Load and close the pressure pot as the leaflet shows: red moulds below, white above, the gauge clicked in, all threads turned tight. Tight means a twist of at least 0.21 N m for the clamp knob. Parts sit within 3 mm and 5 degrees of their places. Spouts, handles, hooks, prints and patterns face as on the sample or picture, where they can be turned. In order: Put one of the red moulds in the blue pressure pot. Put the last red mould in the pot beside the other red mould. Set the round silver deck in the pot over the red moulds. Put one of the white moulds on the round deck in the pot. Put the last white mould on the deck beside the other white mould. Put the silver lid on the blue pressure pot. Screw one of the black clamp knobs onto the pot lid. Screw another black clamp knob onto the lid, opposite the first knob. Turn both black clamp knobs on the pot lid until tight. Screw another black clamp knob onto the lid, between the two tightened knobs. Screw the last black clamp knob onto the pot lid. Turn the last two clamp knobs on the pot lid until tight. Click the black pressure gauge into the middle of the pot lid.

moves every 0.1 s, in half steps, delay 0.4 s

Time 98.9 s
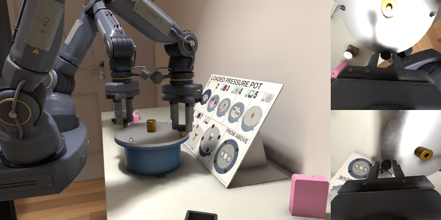C512 R511551418500600500420500561038e455450383 L466551444500600500456500410038e437451505

R498498502500384500500 L498498502500384500500
R498498502500384500500 L498498500500384498500
R498498502500382500500e513516476 L498498500500384498500
R498500502500382500500 L498500502500382500500
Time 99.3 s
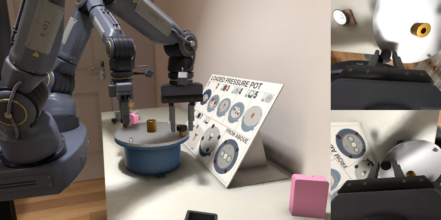C512 R511551418500600500402500482038e456452378 L466551444500600500537500407038e432448499

R500500502500384498500 L498500502498384500500
R498498502500384498500 L498500500498384500500e483494476
R498498500500392500481 L498498502500392500482
R498498500500436500500 L498498502500434500500
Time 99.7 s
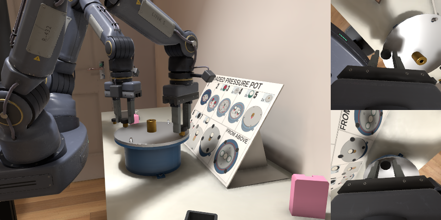C512 R511551419500600500448500415038e458455374 L466551444500600500594500465038e427445493

R498498502500486500500 L498498502500486500500
R498498502500542500500 L498500502500544500500
R498498500500586500500 L498500502500586500500
R498498500498610500500 L498500500500608500500
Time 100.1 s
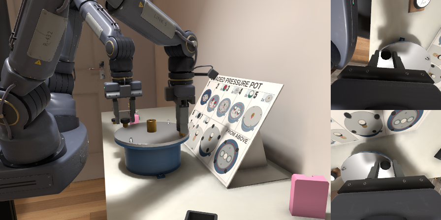C512 R511551419500600500523500403038e460458370 L466551445500600500591500541038e423444488

R498498500500616500500 L498500500500616500500
R498498500500618500500 L498500500500618500500
R498498500500616500500 L498500500500616500500
R498498500500614500500 L498500500500614500500e526514532
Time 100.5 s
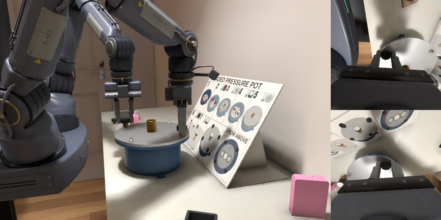C512 R511551419500600501487501401029e459457371 L466551445500600500600500506029e424444490

R498498500500616500500 L498500500500616500500
R498498500500618500500 L498500500500618500500
R498498500500618500500 L498500500500618500500
R498498500500616502500 L498500500500616500500
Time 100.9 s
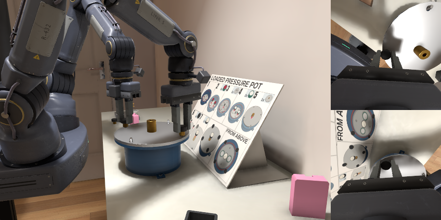C512 R511551419500600501418501443029e457454375 L466551445500600500572500430029e428446495

R498498500500618502500 L498500500500618500500
R498498500500616500500 L498500500500616500500
R498498500500618500500 L498500500500616500500e531522529
R498498500500616500500 L498500500500616500500
